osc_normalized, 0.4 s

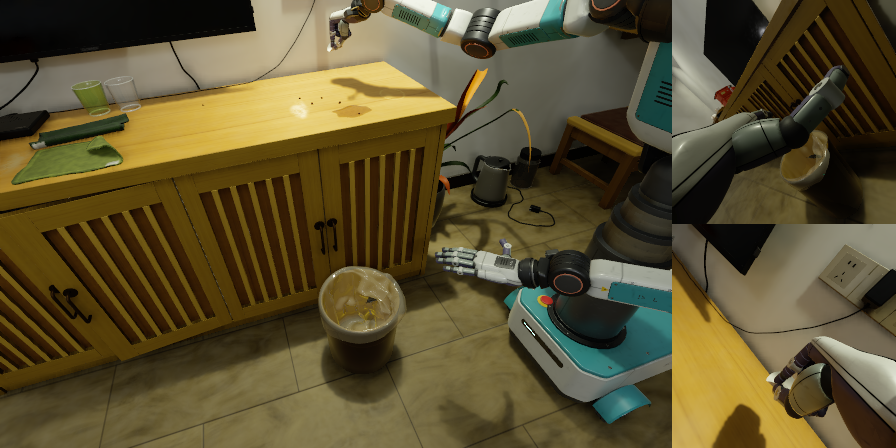R 466 -836 842, 15 -28 -95, 39 -86 32, 0, tips 18 44 120, 22 57 122, 5 30 83, -8 25 77, -19 29 76. L 376 -84 448, 29 -31 -90, -60 67 -43, 93, tips 117 -34 41, 26 -137 95, 4 -146 101, -17 -139 95, -39 -121 81. Camera 819 376 1120, -19 -75 -64, -95 29 -6

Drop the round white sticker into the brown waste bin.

[0.531, 0.253, 0.097, -0.163, -0.121, 0.245, 1.00, 0.000, 0.000, 0.000, 0.000, 0.000, 0.000, 0.000, 0.000, 0.000, 0.000, 0.000, 0.000, 0.000, 0.000, 0.000, -0.003, -0.002, 0.000, 0.000, 0.000, 0.000, -1.00, 0.000, 0.000, 0.000, 0.000, 0.000, 0.000, 0.000, 0.000, 0.000, 0.000, 0.000, 0.000, 0.000, 0.000, 0.000]
